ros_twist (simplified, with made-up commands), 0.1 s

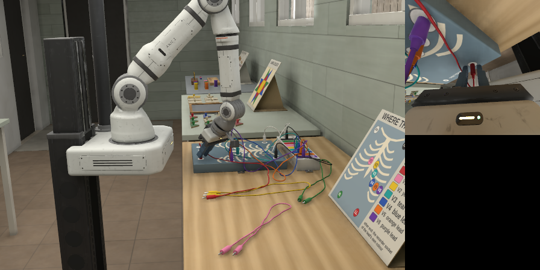R 281 145 858, -50 36 -79, -62 -79 3, 21. Base. Camera 410 -1461 1312, -8 97 -23, 100 7 -3

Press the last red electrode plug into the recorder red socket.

twist: {linear: {x: 0.049, y: -0.044, z: 0.096}, angular: {x: 0.00, y: 0.00, z: 0.00}}
gripper: {position: 0.021}
cmd_vel: {linear: {x: 0.000, y: 0.000}, angular: {z: 0.00}}
